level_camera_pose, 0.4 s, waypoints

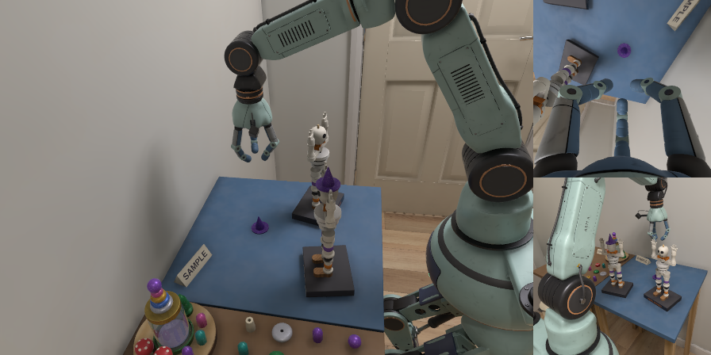R -70 502 796, -2 100 3, -91 -3 42, 29, tips 0 -24 146, 19 11 146, -18 11 146. Base. Camera 1549, -5 59 81, 100 8 0
R483626449498600503409497542029t500500500i500500500m500500500 B500500500

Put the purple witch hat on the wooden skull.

R479667448500600500409500541032t500500501i502501501m498501501
